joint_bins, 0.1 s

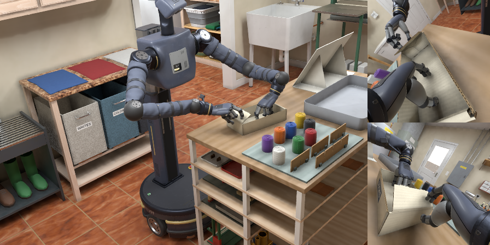R joints 61 46 -93 119 -17 -35 94, 504 -14 79, 39 47 -79, 68 43 59, 41, tips 15 18 125, 23 74 126, 6 75 125, -10 40 66, -21 39 59. L joints 46 32 -39 76 85 -93 -78, 533 181 16, 2 -1 -100, 26 97 0, 64, tips 15 -5 124, 24 -82 124, 6 -88 124, -10 -40 65, -21 -39 59. Torso joints 674. Base. Camera 1624 -1374 973, -66 60 -45, 70 71 -9

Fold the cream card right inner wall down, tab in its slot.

138 128 121 121 132 147 124 111 128 128 128 128 128 128 128 128 128 128 128 128 128 128 128 128 128 128 128 128 128 128 165 128 128 128 128 128 128 128 128 128 128 128 128 128 128 128 128 128 128 128
